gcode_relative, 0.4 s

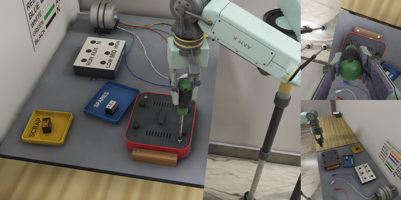R 517 159 224, 0 0 -100, 100 2 0, 31. Base. Camera 659 885 886, -6 -73 -68, -100 8 0

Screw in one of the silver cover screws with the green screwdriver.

G91 G1 X-0.2 Y2.2 Z-0.1 A0.0 B0.1 C-46.7 S0.7
